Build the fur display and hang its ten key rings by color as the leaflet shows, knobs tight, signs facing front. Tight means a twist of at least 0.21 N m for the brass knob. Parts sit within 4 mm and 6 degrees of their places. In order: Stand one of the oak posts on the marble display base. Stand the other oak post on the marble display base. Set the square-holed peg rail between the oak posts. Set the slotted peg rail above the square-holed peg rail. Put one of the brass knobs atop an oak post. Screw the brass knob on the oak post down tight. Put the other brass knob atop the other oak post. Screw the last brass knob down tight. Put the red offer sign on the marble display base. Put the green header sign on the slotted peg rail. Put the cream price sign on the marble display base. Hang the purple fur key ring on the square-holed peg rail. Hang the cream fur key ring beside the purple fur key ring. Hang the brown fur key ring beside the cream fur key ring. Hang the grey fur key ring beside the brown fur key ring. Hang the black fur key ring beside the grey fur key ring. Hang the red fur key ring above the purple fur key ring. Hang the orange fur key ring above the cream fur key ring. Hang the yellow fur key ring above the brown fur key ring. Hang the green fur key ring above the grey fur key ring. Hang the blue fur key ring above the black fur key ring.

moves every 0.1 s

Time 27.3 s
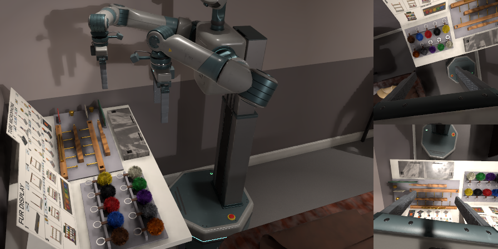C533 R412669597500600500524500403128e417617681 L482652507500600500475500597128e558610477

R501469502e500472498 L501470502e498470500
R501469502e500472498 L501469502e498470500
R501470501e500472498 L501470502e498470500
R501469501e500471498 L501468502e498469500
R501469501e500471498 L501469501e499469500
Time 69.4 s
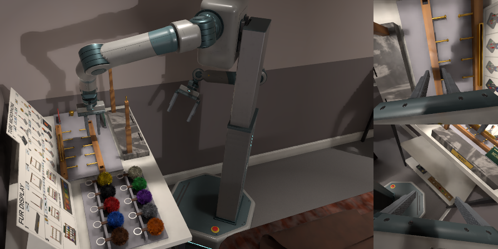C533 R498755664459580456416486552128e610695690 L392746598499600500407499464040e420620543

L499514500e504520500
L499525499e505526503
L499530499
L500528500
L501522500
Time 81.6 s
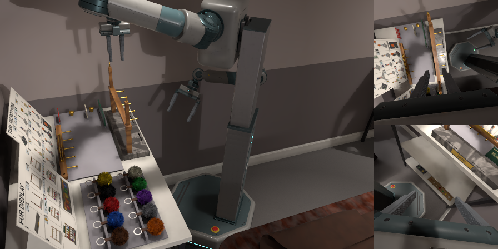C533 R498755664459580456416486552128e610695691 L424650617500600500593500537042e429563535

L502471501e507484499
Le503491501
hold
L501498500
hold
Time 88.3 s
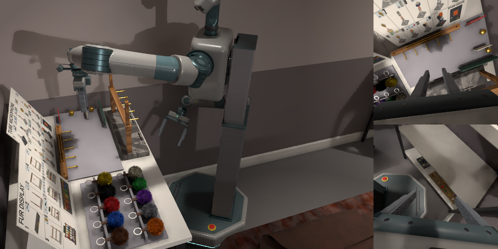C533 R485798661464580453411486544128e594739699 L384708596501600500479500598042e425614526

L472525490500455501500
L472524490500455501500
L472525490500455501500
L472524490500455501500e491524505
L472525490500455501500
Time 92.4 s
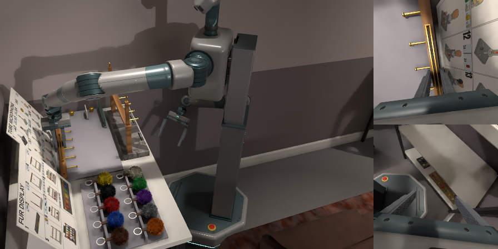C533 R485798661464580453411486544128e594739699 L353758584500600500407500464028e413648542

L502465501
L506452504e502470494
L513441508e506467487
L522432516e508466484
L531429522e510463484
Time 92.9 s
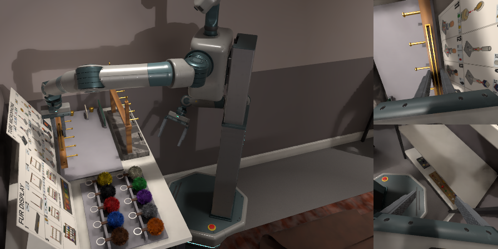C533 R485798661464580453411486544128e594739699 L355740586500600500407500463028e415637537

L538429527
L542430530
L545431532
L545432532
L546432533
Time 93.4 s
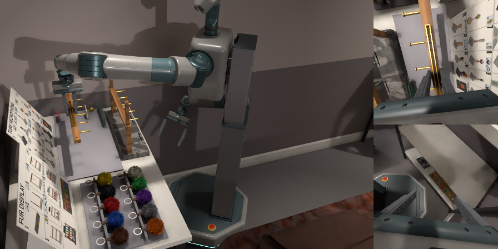C533 R485798661464580453411486544128e594739699 L371713598499600500407499463028e420621533

L546432533e510459506
L546432533e510458510
L546432533e511458512
L546434532e511460514
L546436533e511461516
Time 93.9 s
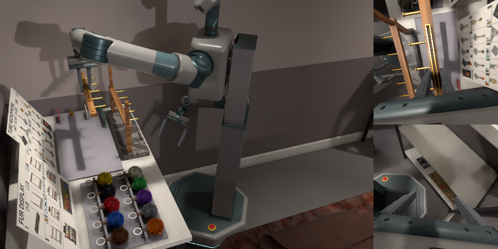C533 R485798661464580453411486544128e594739699 L386690609499600500407499463028e424605535

L548443532
L550455531
L548470526
L541484520
L529494513
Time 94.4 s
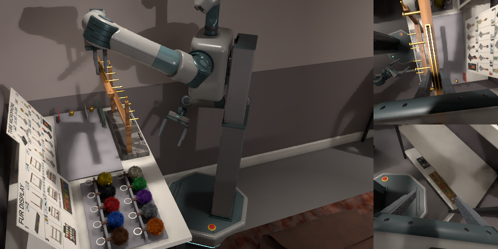C533 R485798661464580453411486544128e594739699 L404672621499600500407499464028e428593541

L517498507
hold
hold
hold
hold
hold
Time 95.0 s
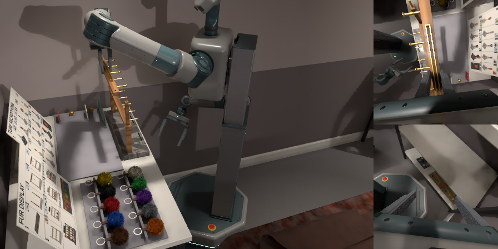C533 R485798661464580453411486544128e594739699 L409671624500600500407500464028e428592542

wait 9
L507500502
L514502505
L521503507
L525504509e501492509
L525504509
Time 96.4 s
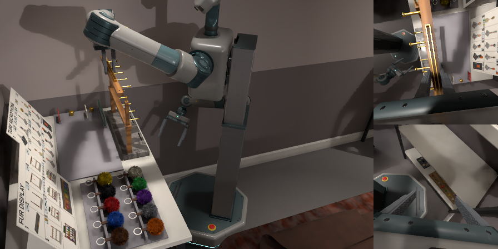C533 R485798661464580453411486544128e594739699 L413672625500600500407500464028e428591543

L522505508
L515506505
L509507503500500500500
L504507501
L502507500500500499500
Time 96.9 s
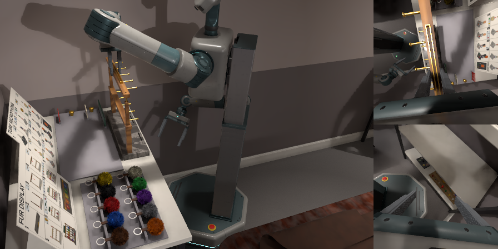C533 R485798661464580453411486544128e594739699 L419676628500600500407500464028e428590545

L501505499501500497500
L500504499501500496500
L499504499501500496500
L500505500
hold
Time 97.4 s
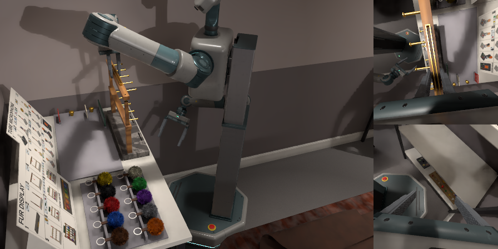C533 R485798661464580453411486544128e594739699 L419678627504600501407504464028e426593544

hold
L502500500
hold
L501499500
hold
L501499500
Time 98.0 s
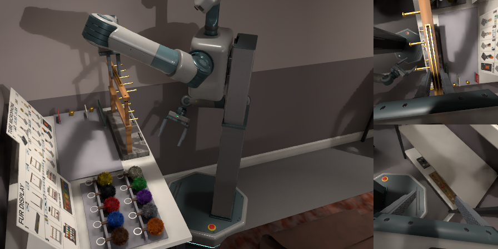C533 R485798661464580453411486544128e594739699 L419679627504600501407504464028e426594544

L502502500500500502500
L503505500499500503500
L503508501499500504500
L503509501498500504500
hold
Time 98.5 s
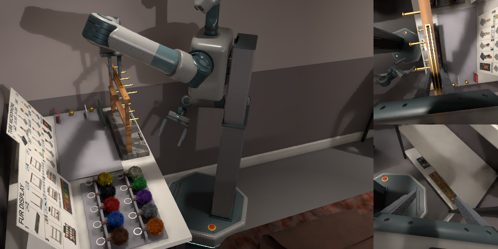C533 R485798661464580453411486544128e594739699 L420682628501600500407501463028e426594546

hold
L501500500
hold
hold
L501500500500500500510
hold
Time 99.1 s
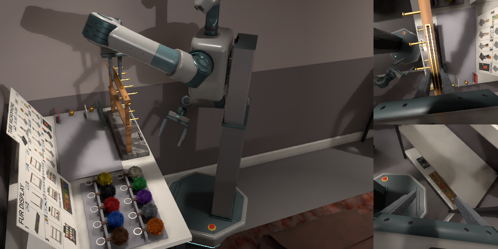C533 R485798661464580453411486544128e594739699 L420682628500600500407499464028e425593546

hold
hold
L502495500
L502487500
L501473500500499501500
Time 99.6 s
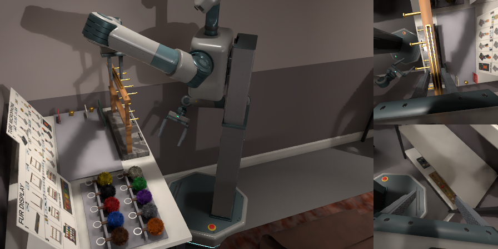C533 R485798661464580453411486544128e594739699 L420681628500600499407499464038e426593546

L500457501500496501500e514480496
L497449504501491500500e516476499
L493451510502486500500e514477505
L483465519502479500500e507482516
L472484530503472500500e498490528
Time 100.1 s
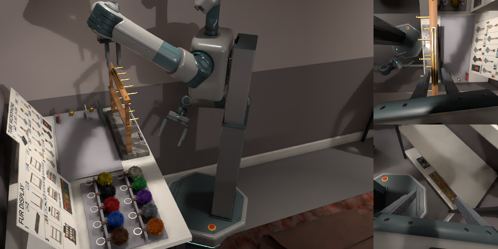C533 R485798661464580453411486544128e594739699 L417665630499600501412500452038e431585547

L463503537503465500500e491497536
L457518541504460500500e487503541
L456527540505456500500
L457532538505454500500
L460535535506453500500
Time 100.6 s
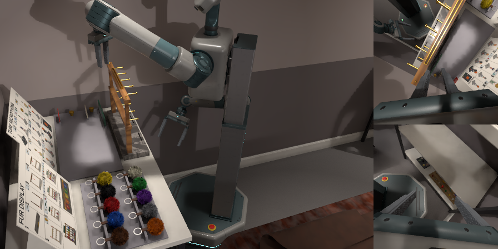C533 R485798662464580453411486544128e594739699 L399672646499600506455504411038e426586562

L463538533506453499500
L467541531506453498500
L470544529506453497500e488518534
L473546527506453496500
L475548526506453495500
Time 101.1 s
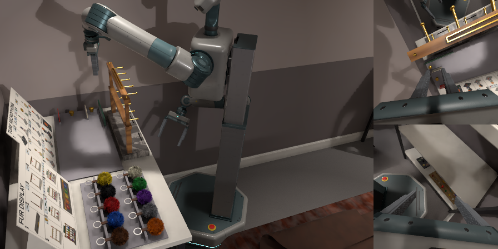C533 R485798662464580453411486544128e594739699 L386689658498599511518512402038e421593575

L477550525505453494500e483535527
L479552524505453493500e483539525
L480555524504454492500e483544527
L481557524504454491500e483551524
L481560525504454490500
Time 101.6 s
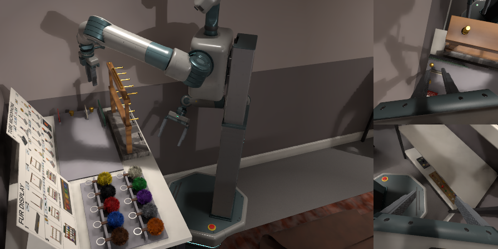C533 R485798662464580453411486544128e594739699 L378710668500599516573511433038e414607586

L481565525503454490500
L482569524503456490500e489564528
L483572522502461491500e492569527
L487566517502470493500e495563522
L492552511501481496500
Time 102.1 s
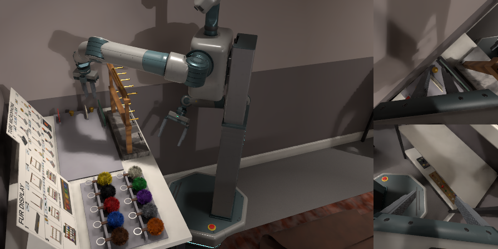C533 R485798662464580453411486544128e594739699 L370737676504598520598500480038e410632597

L496534506
L499518503
hold
L500502499
hold
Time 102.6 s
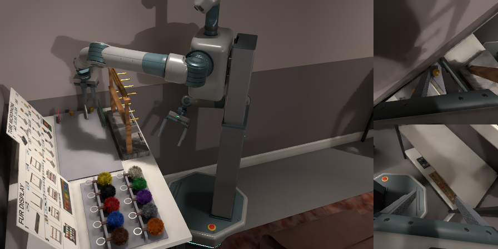C533 R485798662464580452411486544128e594739699 L370743678503598520599500485038e410639600

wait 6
L500498498
hold
hold
hold
L501503499502503500496
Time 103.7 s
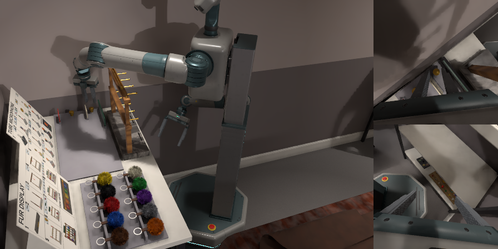C533 R485798662464580452411486544128e594739699 L369743677503598520599500485038e410639600

L502507499503506499500
L502514498505510499500
L502518499506513498500
L501523498505510499500
L501524499
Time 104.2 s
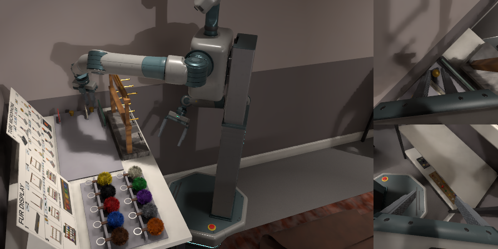C533 R485798662464580453411486544128e594739699 L370750677508596526596500473034e409646597

L501522499
L501517500501501500500
hold
hold
hold
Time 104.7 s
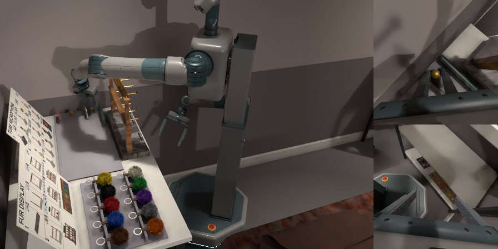C533 R485798662464580453411486544128e594739699 L370755677508596526596500471034e409652598

L501500499
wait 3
L501499500500500500466
hold
L501499500
hold
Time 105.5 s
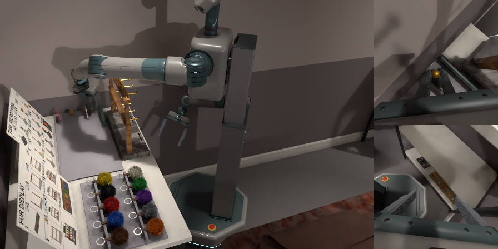C533 R485798662464580452411486544128e594739699 L370756677508596526596500471027e409652598

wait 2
L501497499
L501491499
L500483499
L500473499
L502464498
L505454493500501500500
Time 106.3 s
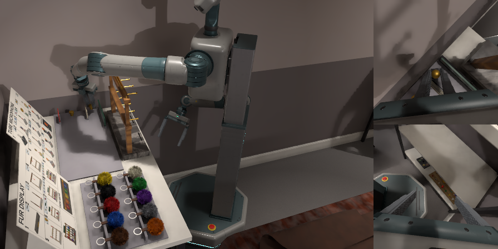C533 R485798662464580452411486544128e594739699 L370749677508596527596500471027e409647596

L510447484500502501500
L517441471500503501500
L523438459500504502500
L529439450500504502500
L532441445499505502500
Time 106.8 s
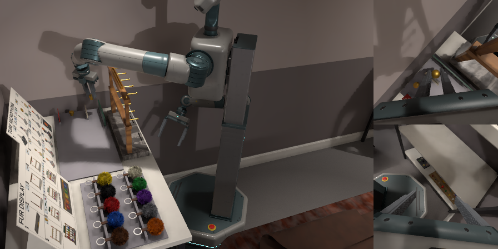C533 R485798662464580452411486544128e594739699 L376727666506596527595503468027e409627580

L534444442499505502500
L534445441499506502500
L535446440499506502500
L536446440499506502500e528458437
L537447440499506502500
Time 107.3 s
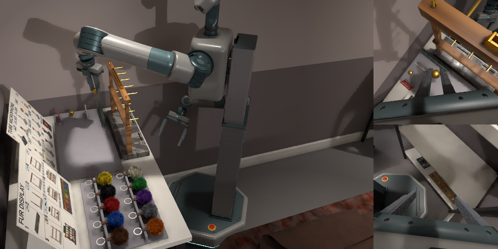C533 R485798661464580452411486544128e594739699 L387708646504597526592506462027e417607555

L537447440499507501500
L538447441499507500500
L539447441499508499500
L541448442499508498500
L542449442499508497500
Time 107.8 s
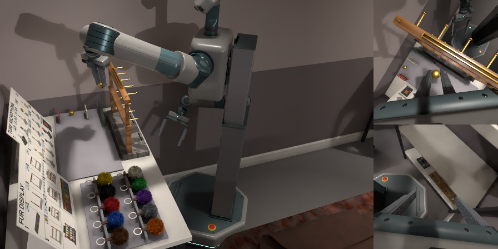C533 R485798661464580452411486544128e594739699 L403685620505597525588508453027e432597529

L545451442499508496500
L547453442499508496500e544501444
L549455442499508495500e546504446
L551458442499508495500e545511448
L553462442499507495500e542525448
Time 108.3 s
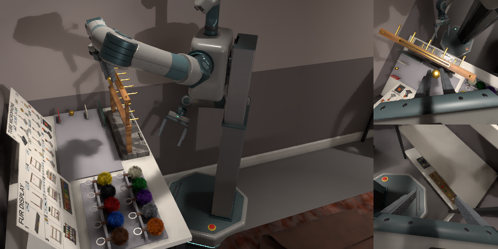C533 R485798661464580453411486544128e594739699 L421667598511596524583504444027e450597506

L553467443499507496500e540533450
L548479448e536535457
L540491456499504498500e531532465
L529505470499503498500
L518512482
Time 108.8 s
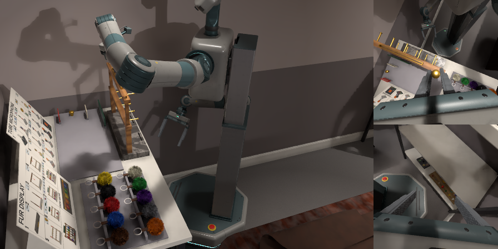C533 R485798661464580453411486544128e594739699 L439660579516596523579502439027e465610489

L510512492
hold
hold
hold
hold
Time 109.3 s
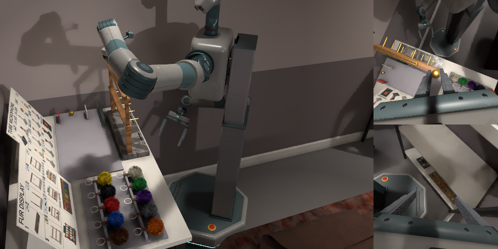C533 R485798661464580453411486544128e594739699 L441663577517596522579500438027e466613487

hold
hold
L501499501
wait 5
L502499502
hold
hold
hold
hold
L501505502500501500500
L502511502
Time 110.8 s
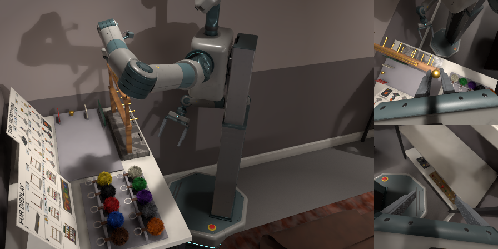C533 R485798661464580453411486544128e594739699 L441663577517596522579500438027e466613487

L502516502
L501518502
L501517501
L501515501
L502512501
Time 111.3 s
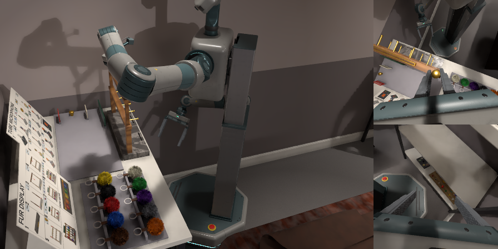C533 R485798661464580453411486544128e594739699 L441671577517596522578500438027e465616487

L502509501
L501508501
L501506501
hold
hold
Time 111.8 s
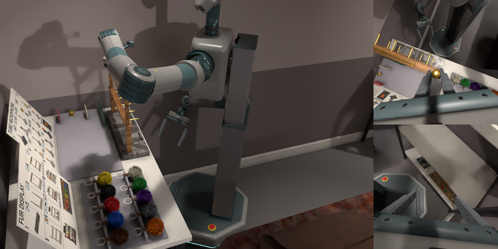C533 R485798661464580453411486544128e594739699 L441673577517596522578500437027e465617487

hold
L501501500
L501497501
L501496501
L501495502
hold
